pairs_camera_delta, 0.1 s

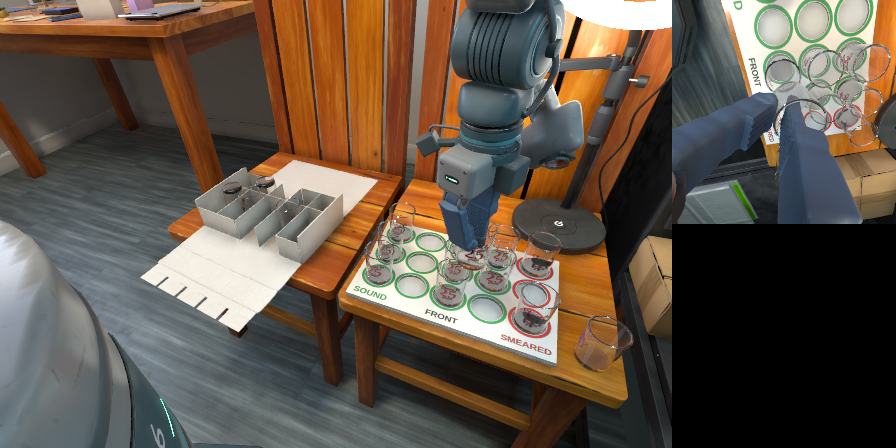R 188 18 491, 12 76 64, 78 -46 41, 8. Base. Camera 901, -7 -78 -62

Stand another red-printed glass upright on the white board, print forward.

position x=+27 y=+35 z=+0 rotation rx=+2.5 ry=+11.4 rz=+7.1 grip=-2 | base forward=+0 left=+0 turn_left=+0.0
